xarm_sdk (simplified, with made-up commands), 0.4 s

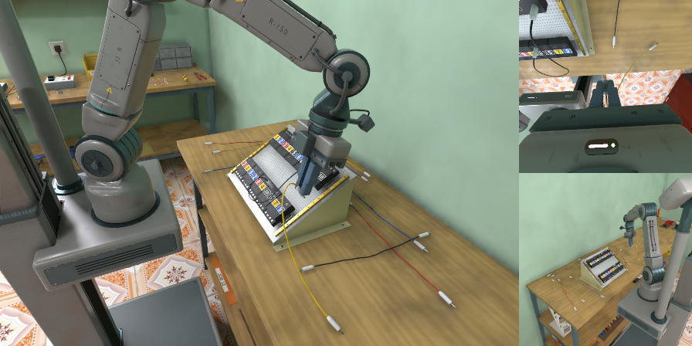R 403 -279 222, -24 1 -97, 2 -100 -2, 8. Base. Camera 124 -675 564, 35 76 -55, 91 -41 1
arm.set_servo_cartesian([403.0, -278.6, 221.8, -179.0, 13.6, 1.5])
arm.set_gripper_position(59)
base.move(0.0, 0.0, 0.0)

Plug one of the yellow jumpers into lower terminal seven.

arm.set_servo_cartesian([398.7, -226.0, 196.3, -179.0, 13.7, 1.6])
arm.set_gripper_position(0)
